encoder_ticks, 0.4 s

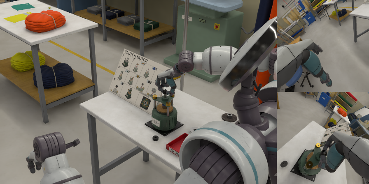R joints 108 65 -92 99 62 -55 44, 792 -390 970, -1 0 -100, 100 -1 -1, 10, tips 24 36 133, 26 77 135, 9 56 79. L joints 40 39 11 121 41 -99 11, 634 436 1002, 0 0 -100, -100 0 0, 119, tips 21 14 152, 30 -130 154, 6 -130 154. Torso joints 468. Base. Camera -319 856 1924, 63 -60 -49, -69 -73 0
3278,2785,1005,3175,2749,1422,2550,10,24,36,133,26,77,135,9,56,79,2499,2492,2177,3419,2513,923,2173,119,21,14,152,30,-130,154,6,-130,154,468,0,0,2048

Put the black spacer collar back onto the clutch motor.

3252,2780,1003,3167,2727,1445,2563,0,25,45,130,28,69,131,9,56,79,2500,2492,2176,3418,2513,923,2173,119,21,13,152,30,-130,154,6,-130,154,468,0,0,2048
